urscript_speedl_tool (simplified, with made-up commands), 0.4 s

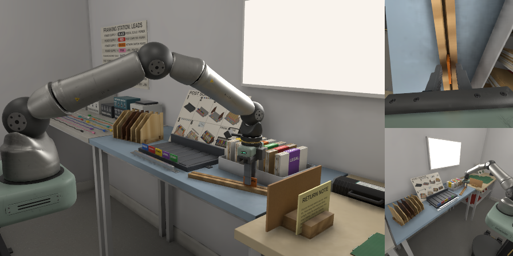R 191 400 1040, 0 100 0, 55 0 84, 26. Base. Camera 1238, 0 21 98, 100 0 0

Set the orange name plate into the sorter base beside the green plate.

speedl(in_tool([0.000, 0.000, 0.006, 0.00, 0.00, 0.02]), a=5)
rq_move(255)
set_base([0.000, 0.000, 0.000])
